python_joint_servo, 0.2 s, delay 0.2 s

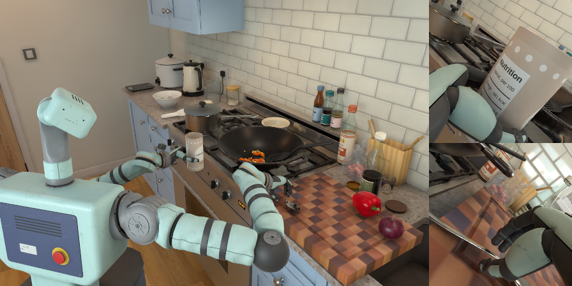R joints -11 82 22 123 59 -95 105, 441 -542 58, 24 -25 -94, 64 -68 35, 23, tips 15 22 105, 18 57 105, 3 57 105. L joints 63 5 -44 97 18 -63 141, 527 -209 130, 20 -96 -21, -98 -20 1, 53, tips 13 -7 104, 18 -71 105, 3 -73 105. Torso joints 204. Camera -519 -593 721, 86 26 -44, 27 -96 -3
right.servo_j([-0.184, 1.433, 0.389, 2.143, 1.026, -1.651, 1.831])
right.gripper.move(0.023)
right.move_thumb(0.015, 0.022, 0.105)
right.move_index(0.018, 0.057, 0.105)
right.move_middle(0.003, 0.057, 0.105)
left.servo_j([1.101, 0.088, -0.775, 1.695, 0.306, -1.103, 2.456])
left.gripper.move(0.053)
left.move_thumb(0.013, -0.007, 0.104)
left.move_index(0.018, -0.071, 0.105)
left.move_middle(0.003, -0.073, 0.105)
torso.move(0.204)

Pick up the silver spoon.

right.servo_j([-0.160, 1.459, 0.373, 2.253, 0.980, -1.782, 1.973])
right.move_thumb(0.013, 0.021, 0.105)
left.servo_j([1.101, 0.089, -0.775, 1.695, 0.307, -1.101, 2.455])
left.gripper.move(0.038)
left.move_thumb(0.014, -0.023, 0.103)
left.move_index(0.017, -0.061, 0.104)
left.move_middle(0.003, -0.066, 0.104)
